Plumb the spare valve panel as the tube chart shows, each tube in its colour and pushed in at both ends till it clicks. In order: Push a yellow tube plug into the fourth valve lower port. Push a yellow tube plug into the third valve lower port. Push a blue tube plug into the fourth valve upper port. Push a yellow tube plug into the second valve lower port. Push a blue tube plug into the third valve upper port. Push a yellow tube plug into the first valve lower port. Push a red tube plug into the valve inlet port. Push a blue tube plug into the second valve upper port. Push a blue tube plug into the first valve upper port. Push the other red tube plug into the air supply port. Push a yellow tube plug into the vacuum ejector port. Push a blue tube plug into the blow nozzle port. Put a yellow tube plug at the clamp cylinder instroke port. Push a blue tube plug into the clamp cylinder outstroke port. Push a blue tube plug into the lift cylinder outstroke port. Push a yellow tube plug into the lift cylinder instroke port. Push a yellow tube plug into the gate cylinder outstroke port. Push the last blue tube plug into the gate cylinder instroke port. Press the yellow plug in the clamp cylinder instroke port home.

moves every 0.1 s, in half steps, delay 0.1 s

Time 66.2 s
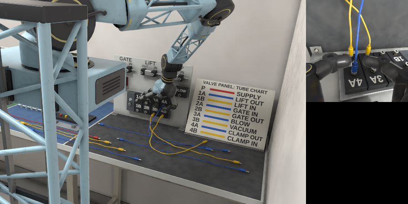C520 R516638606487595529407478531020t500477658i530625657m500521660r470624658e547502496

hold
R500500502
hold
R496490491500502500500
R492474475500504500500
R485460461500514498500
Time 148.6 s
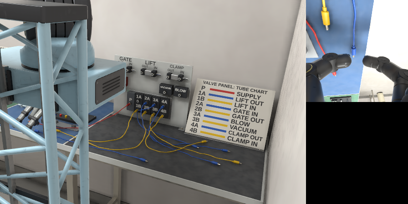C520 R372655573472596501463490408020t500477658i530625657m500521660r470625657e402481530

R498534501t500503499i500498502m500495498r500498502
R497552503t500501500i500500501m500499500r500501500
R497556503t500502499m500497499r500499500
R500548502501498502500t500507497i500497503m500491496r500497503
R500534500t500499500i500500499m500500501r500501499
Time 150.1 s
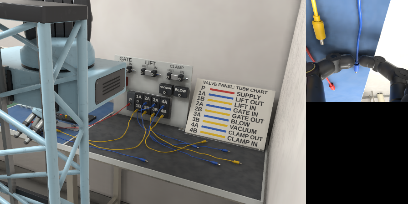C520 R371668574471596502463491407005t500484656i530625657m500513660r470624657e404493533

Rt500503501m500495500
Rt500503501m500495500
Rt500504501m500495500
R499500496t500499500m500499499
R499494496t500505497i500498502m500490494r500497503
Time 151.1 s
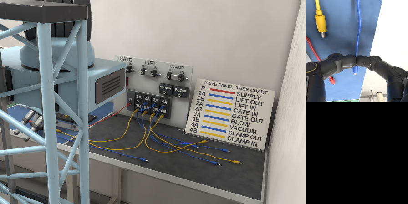C520 R371662573471596502464491407000t500487657i530617664m500507660r470617663e403488532

Rt500507496i500494504r500492505
Rt500509495m500485490r500492505
R500500502t500507496m500487492r500492505
Ri500497502r500492504
R500498500i500496502
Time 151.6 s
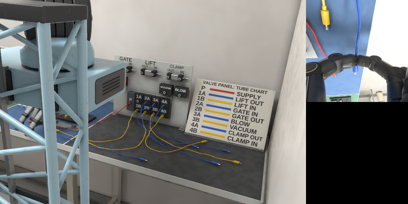C520 R371656573471596501463490407000t500487658i530608670m500507661r470605672e403482530

Rr500496502
Rr500496502
R509494504500506500500i500496502r500496502
R524484510500514498500i500495502
R548468524501524496500
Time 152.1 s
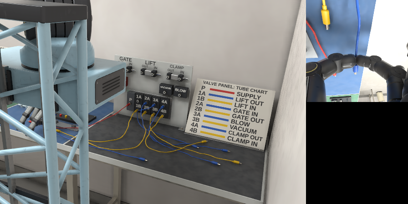C520 R372655574471596502462490408000t500487658i530603673m500507661r470596676e403482530

R572452534501536496500t500508495i500496502m500486491
R590444543501544496500t500510494i500496502m500484489e540446497
R598440545501548496500t500511493m500481487e536446494
R607446544501550494500t500512492m500479485
R608452539501552494500t500514491m500477483
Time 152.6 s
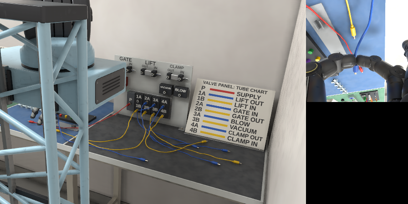C520 R390644583476596511435493424000t500487658i530596676m500507661r470595676e410471529

R612462538500552492500t500515490m500475482
R617470535499552494500
R620480531499552494500r500499500
R623490528499552494500
R624496524498552493500t500516490
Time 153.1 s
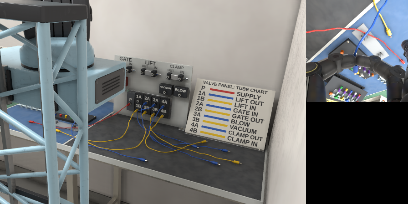C520 R419635592488597520408497462000t500487658i530595676m500506661r470595676e413464527

R624502522498550493500
R625504520498550493500
R627506519498550493500
R624506522498550493500e504550519
R622506523497548495500e505554520
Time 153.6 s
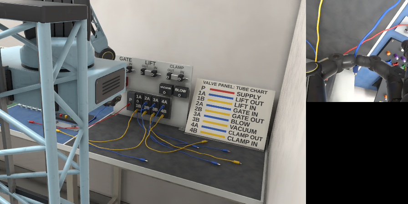C520 R451635598502598519400501506000t500487658i530595676m500506661r470594676e412472530

R609508533497540495500e509562523
R586512544497528497500e511564521
R558514549499516498500e516560520
R538516548500508498500
R522510536
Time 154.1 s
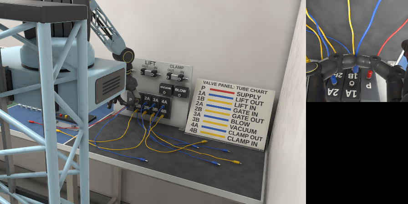C520 R476637607510598514407505536000t500487658i530595676m500506661r470594676e415487536

Rt500514491i500499500m500477484
R503500505t500511493i500498501m500481487r500498501
Rt500508495i500497501m500486491r500497501
Ri500498500m500487492r500499501
Ri500500499
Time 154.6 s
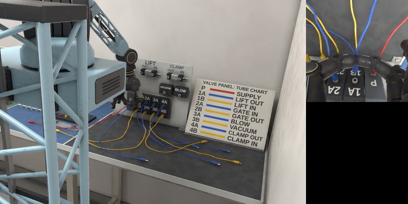C520 R479639612511598515407505537000t500487658i530593677m500506661r470593677e417492537

Rt500508495i500502499r500501499
R500498502r500501499
R505496512498500501500
R511494521495500503500
R513496524495500503500
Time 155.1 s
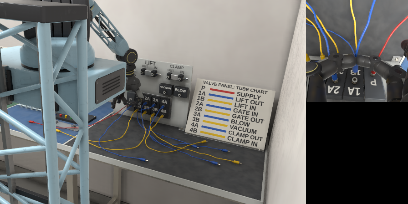C520 R479638613511598514407505537000t500487659i530594676m500506662r470593677e417492537

R509498521
R506500516
R507502512
R506504510
R504500507
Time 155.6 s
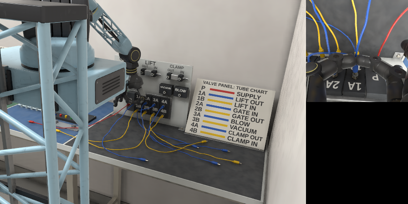C520 R481638617510599512407505537000t500487659i530594676m500506662r470594676e420496539

R502498507t500509495m500485491r500501500
R502496507t500511494i500501500m500483489
Rt500512493m500481487
Rt500514491m500478484
Rt500515490m500476482
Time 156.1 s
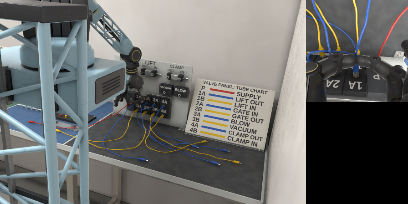C520 R482638618510599512407505537000t500487659i530595676m500506662r470595676e420497539

Rt500516489m500474480
R501500504
R503498511
R506498518502500500500i500499500m500474481
R507498522
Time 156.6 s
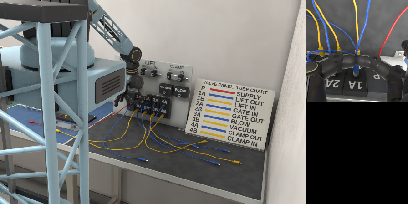C520 R482638619510599512407505537000t500487659i530595676m500506662r470595676e421498539

R508496525
R509496523
hold
R503496505
R499498496
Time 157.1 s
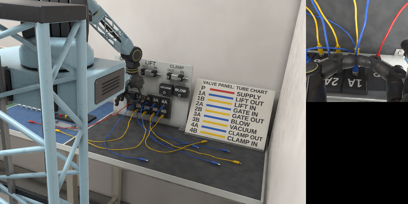C520 R482638621509599512407504537000t500487659i530594676m500506662r470595676e422499540

R498498493
hold
Rt500515490m500476482r500499500
Rt500516489m500474480
Ri500501500m500475481r500501500
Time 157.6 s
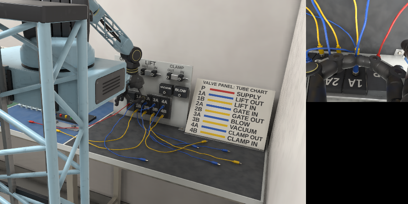C520 R482638620510599513407504537000t500487659i530594676m500506662r470594677e421498539

Rt500510492i500508496m500483486r500509496
Rt500499497i500520489m500500495r500517491
Rt500491499i500522487m500513498r500520488
Rt500490500i500520486m500514499r500518488
Ri500513490m500513501r500515489
Rm500505501r500509492
